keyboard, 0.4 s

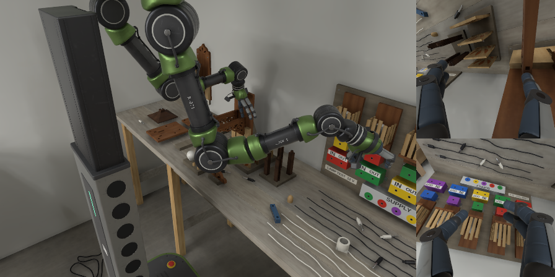R 491 555 798, 53 79 31, -73 24 64, 63, tips 0 -41 145, 12 39 146, -12 39 146. L 179 686 1423, 31 90 -30, -23 38 90, 126, tips 0 75 145, 12 -74 146, -12 -74 146. Base. Camera 1711, -1 50 87, 100 3 0

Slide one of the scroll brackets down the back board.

R> d1 f1 w1 L> f38 w1
